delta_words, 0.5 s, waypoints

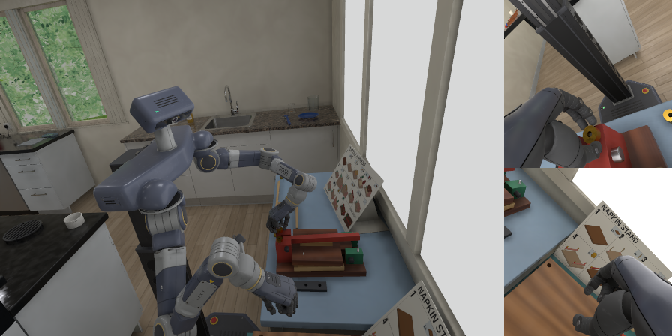R -7 645 493, 0 100 0, 100 0 4, 18, tips 15 24 125, 16 69 125, 7 44 74, -10 40 66, -22 39 59. L 19 747 946, 0 100 0, 99 0 10, 23, tips 16 -30 124, 24 -67 125, 6 -69 125, -9 -40 59, -22 -40 54. Base. Camera 887, -6 43 90, 99 13 0

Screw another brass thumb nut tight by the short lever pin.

R right 0 close 1t500499500i500500500m500500500r500500500l500500500 L away 1 ccw 39 close 3t499498499i500500500m500502500r500500500l500500500 B500500500
